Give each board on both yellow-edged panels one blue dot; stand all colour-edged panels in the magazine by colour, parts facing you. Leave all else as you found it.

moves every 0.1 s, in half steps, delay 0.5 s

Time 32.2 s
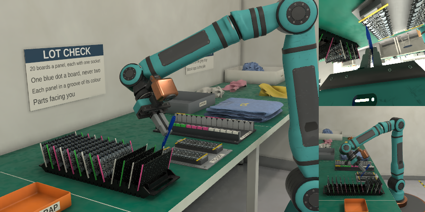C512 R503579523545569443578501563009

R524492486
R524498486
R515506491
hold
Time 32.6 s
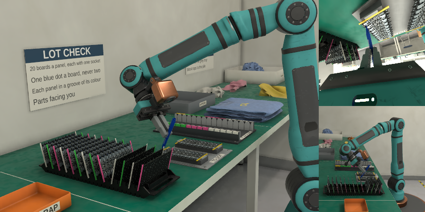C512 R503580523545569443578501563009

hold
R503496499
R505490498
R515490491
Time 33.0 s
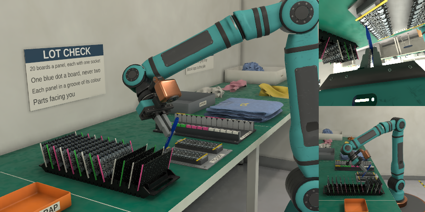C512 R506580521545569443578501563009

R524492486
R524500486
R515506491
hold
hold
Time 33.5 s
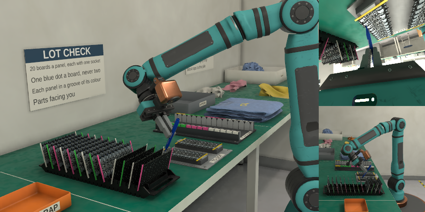C512 R506580521545569443578501563009

R503496499
R505490498
R514490493
R524492486
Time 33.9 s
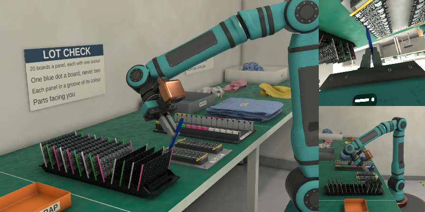C512 R509580519545569443578501563009

R523500488
R517506492
R508506497
hold
R503496499
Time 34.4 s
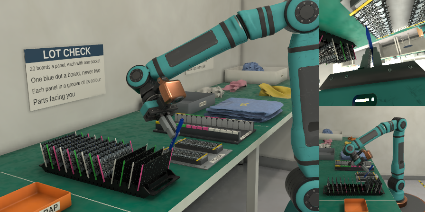C512 R510579519545569443578501563009

R503490497
R512490492
R524492486
R524500486
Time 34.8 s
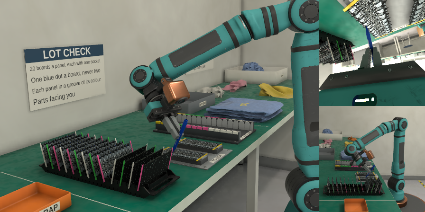C512 R512580517545569443578501563009

R518506490
hold
hold
R502494501
R503490499
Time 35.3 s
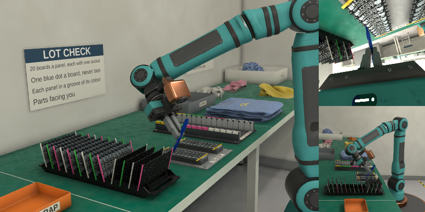C512 R514579516545569443578501563009

R512490492
R524492486
R524500486
R517506492
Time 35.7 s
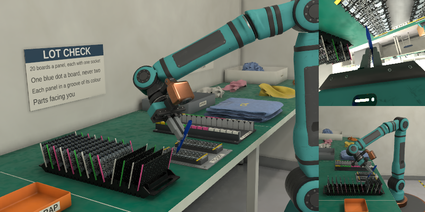C512 R515580515545569443578501563009

hold
hold
R503496499
R505490498
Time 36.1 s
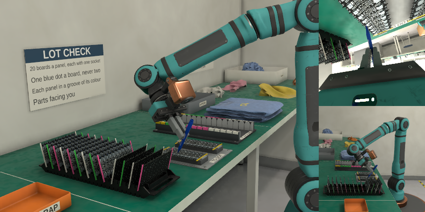C512 R517579514545569443578501563009

R514490493
R524492486
R523500488
R515506491
R508506497
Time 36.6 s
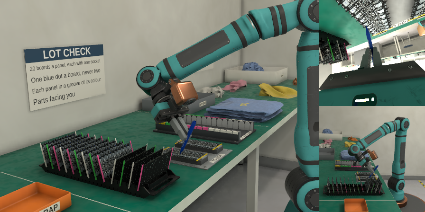C512 R518580513545569443578501563009

hold
R503494499
R505490498
R514490493
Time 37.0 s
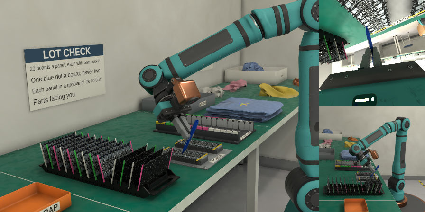C512 R520580512545569443578501563009

R524492486
R524500486
R516506490
R506508496
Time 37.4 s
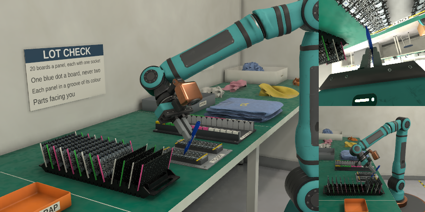C512 R521580512545569443578501563009

R503504499
R502496501
R502490501
hold
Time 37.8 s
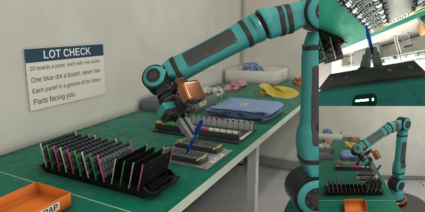C512 R523579510545569443578501563009

hold
hold
hold
hold
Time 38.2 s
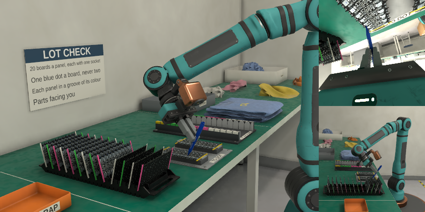C512 R524580510545569443578501563009

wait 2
R515496491
R524498485
R526502485
R518506490500500500500
R508506497
hold
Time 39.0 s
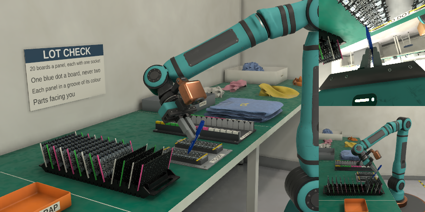C512 R523579510545569443578501563009

R503496499
R505490498
R515490491
R524492486
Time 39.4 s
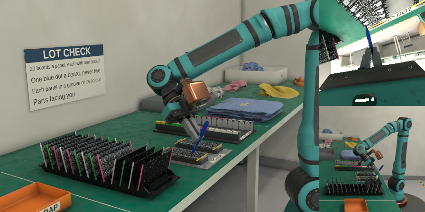C512 R527580508545569443578501563009

R524500486
R515506491
R506506496
hold
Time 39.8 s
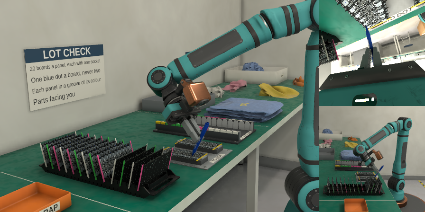C512 R527580508545569443578500563009

R503494499
R506490505
R523488526
R540488547
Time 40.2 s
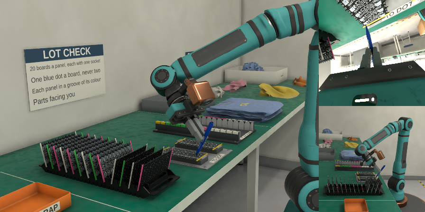C512 R530580506545569443578500563009

R544494553
R538498543
R522506525
R512510512
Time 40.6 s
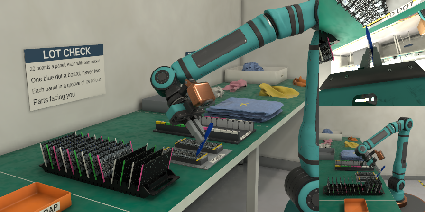C512 R530580506545569443578500563009

hold
hold
R503496499
R500490500
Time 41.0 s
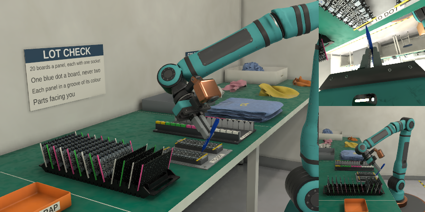C512 R536579513545569443578501563009

R490490507
R481492513
R481500513
R488506508
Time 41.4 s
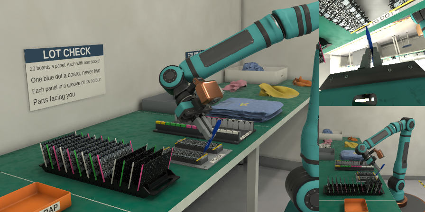C512 R536580514545569443578500563009

R497508503
R502504501
R502496501
R499490502
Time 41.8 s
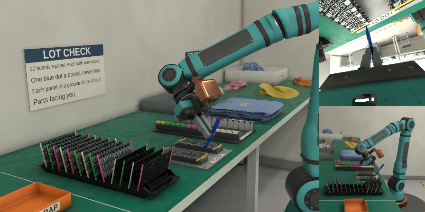C512 R535579515545569443578500563009

R490490507
R482492511
R483500512
R490506508
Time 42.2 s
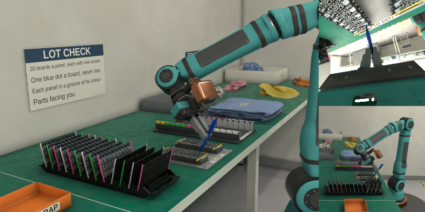C512 R533580516545569443578500563009

R498506504
hold
R503496499
R500490500
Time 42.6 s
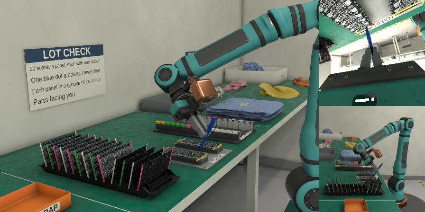C512 R532579517545569443578500563009

R490490507
R481492513
R481500513
R488506508
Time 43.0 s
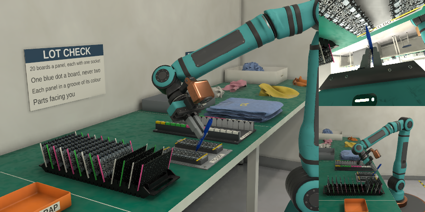C512 R531580518545569443578500563009

hold
hold
R504496500
R502490501
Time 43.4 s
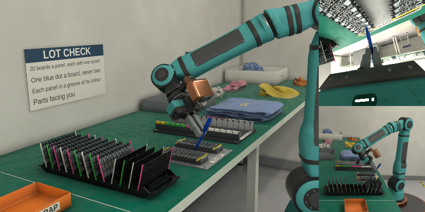C512 R529579519545569443578500563009

R492490507
R481492513
R481500513
R488506508
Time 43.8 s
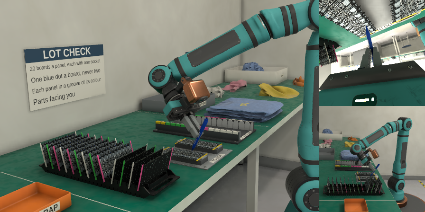C512 R527580520545569443578500563009

R497506503
hold
R502496501
R501490503
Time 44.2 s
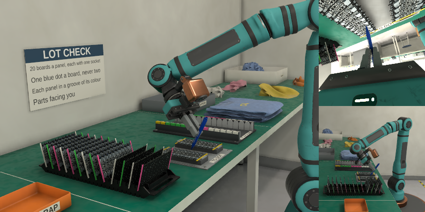C512 R526579521545569443578500563009

R492490507
R483492512
R482500511
R488506508
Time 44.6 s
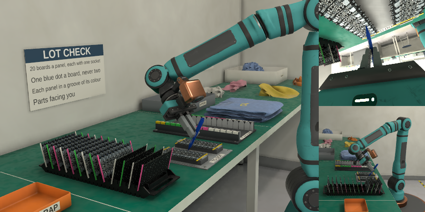C512 R525580522545569443578500563009

R497506503
hold
R503496499
R503490499
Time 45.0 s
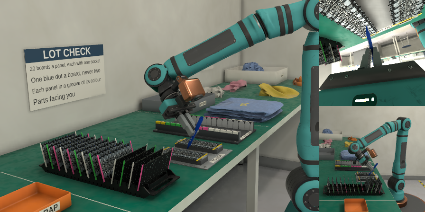C512 R523579523545569443578500563009

hold
hold
hold
R502496501
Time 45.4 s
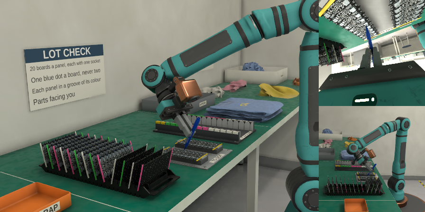C512 R522580524545569443578500563009

hold
hold
hold
R491498505
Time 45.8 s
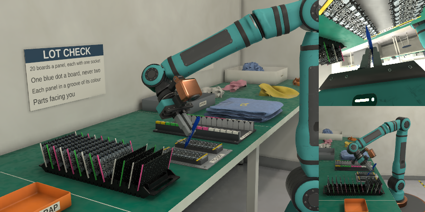C512 R522579523545569443578500563009

R482498510
R482502511
R488508508
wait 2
R503496499
R502490501
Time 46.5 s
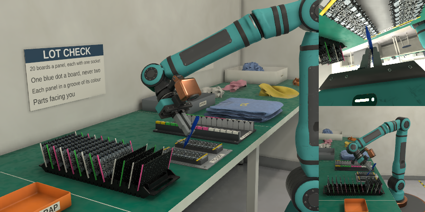C512 R520579524545569443578500563009

R492488507
R483492514
R481500513
R488506508
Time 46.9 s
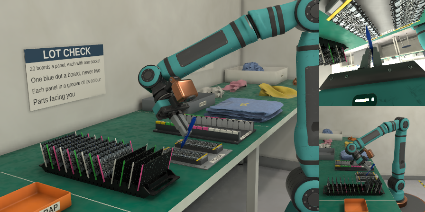C512 R519580525545569443578500563009

R497506503
hold
R502496501
R500490500
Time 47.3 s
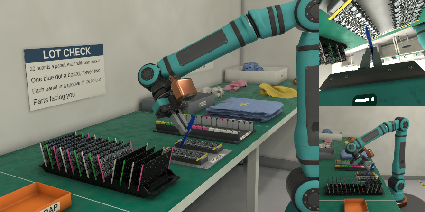C512 R517579526545569443578500563009

R490488507
R483492512
R483500514
R490508508
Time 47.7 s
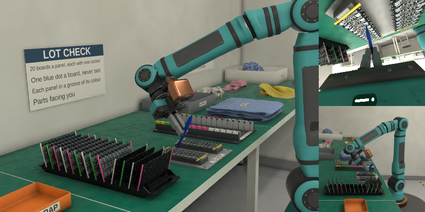C512 R516580527545569443578500563009

hold
R503502499502500501500
R503494499
R500490500
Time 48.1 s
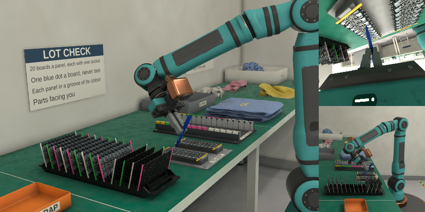C512 R514579528545569443578500563009

R490488507
R481492513
R481500513
R490508508
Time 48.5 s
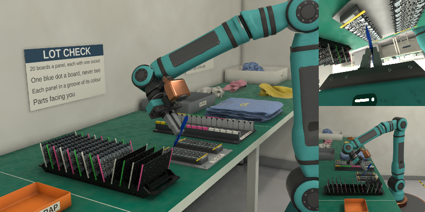C512 R513580529545569444578500563009

hold
hold
R503494499
R506488507
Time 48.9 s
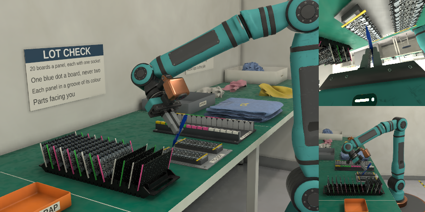C512 R511579530545569444578500563009

R525486542
R545488580
R556494595
R551500587
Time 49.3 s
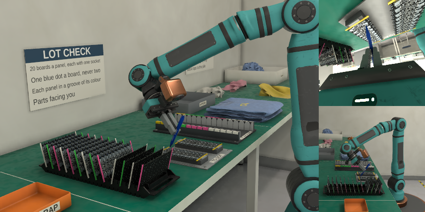C512 R510580531545569444578500563009

R534506555501498498500
R520510529
R508508510
hold
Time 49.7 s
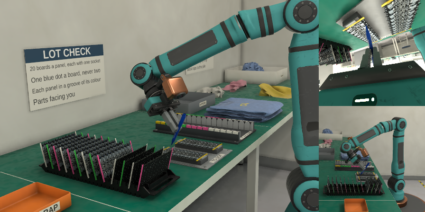C512 R514579538545569443578500562009

R502494501
R504490500
R514488493
R524492486
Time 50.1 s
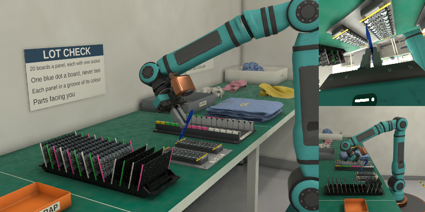C512 R519580546546569444578500563009

R524500486
R516508490
hold
hold
